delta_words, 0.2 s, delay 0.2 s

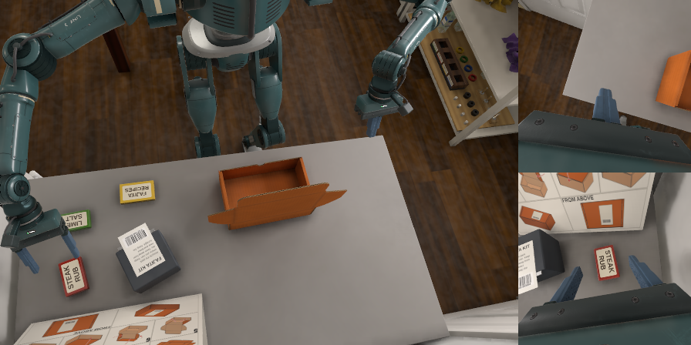R -414 937 142, 25 77 -58, -92 1 -39, 84. L 392 891 502, 10 93 -36, -96 0 -27, 0. Base. Camera 1035, 8 92 38, 100 -8 0

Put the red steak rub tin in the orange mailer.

R right 9 down 60 near 8 tipaway 0 close 10 L right 0 B500500500
